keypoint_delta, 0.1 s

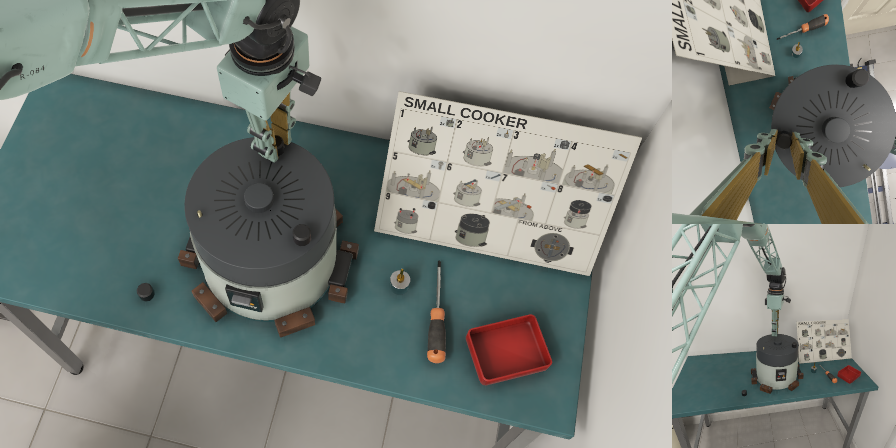R -100 1127 704, 0 100 1, -53 1 -85, 28. Base. Camera 2141, 0 90 44, 100 0 0

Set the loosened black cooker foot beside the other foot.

R500500500479500479522500521 B500500500
